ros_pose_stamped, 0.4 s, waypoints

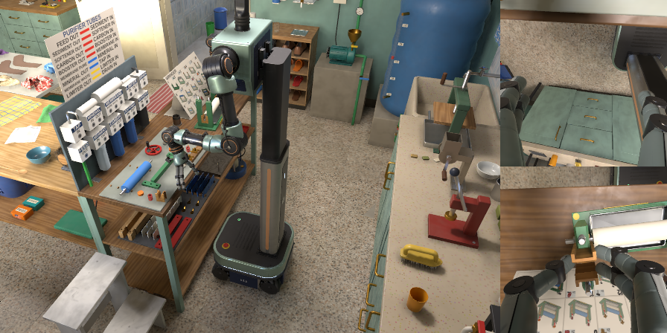R 400 -485 212, -8 2 -100, -1 100 2, 23, tips 0 -19 145, 12 20 147, -12 22 146. L 223 313 77, -36 17 -92, -5 -99 -16, 126, tips 0 75 145, 12 -74 147, -12 -74 147. Base. Camera -531 1573 1293, 26 -74 -62, -95 -33 -1
right_pose: {position: {x: 0.3999, y: -0.4849, z: 0.2122}, orientation: {x: 0.007, y: -0.999, z: -0.009, w: 0.041}}
right_gripper: {position: 0.0225}
right_thumb: {thumb_x: 0.0000, thumb_y: -0.0188, thumb_z: 0.1454}
right_index: {index_x: 0.0115, index_y: 0.0201, index_z: 0.1466}
right_middle: {middle_x: -0.0115, middle_y: 0.0215, middle_z: 0.1464}
left_pose: {position: {x: 0.2231, y: 0.3130, z: 0.0768}, orientation: {x: -0.979, y: 0.011, z: 0.186, w: 0.083}}
left_gripper: {position: 0.1261}
left_thumb: {thumb_x: 0.0000, thumb_y: 0.0751, thumb_z: 0.1454}
left_index: {index_x: 0.0115, index_y: -0.0741, index_z: 0.1465}
left_middle: {middle_x: -0.0115, middle_y: -0.0741, middle_z: 0.1465}
base: {forward: 0.0000, left: 0.0000, turn_left: 0.000}

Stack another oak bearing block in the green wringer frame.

right_pose: {position: {x: 0.3995, y: -0.4851, z: 0.1512}, orientation: {x: 0.007, y: -0.999, z: -0.008, w: 0.040}}
right_gripper: {position: 0.0079}
right_thumb: {thumb_x: 0.0000, thumb_y: -0.0118, thumb_z: 0.1434}
right_index: {index_x: 0.0115, index_y: 0.0121, index_z: 0.1436}
right_middle: {middle_x: -0.0115, middle_y: 0.0142, middle_z: 0.1445}
left_pose: {position: {x: 0.2231, y: 0.3132, z: 0.0767}, orientation: {x: -0.979, y: 0.011, z: 0.187, w: 0.083}}
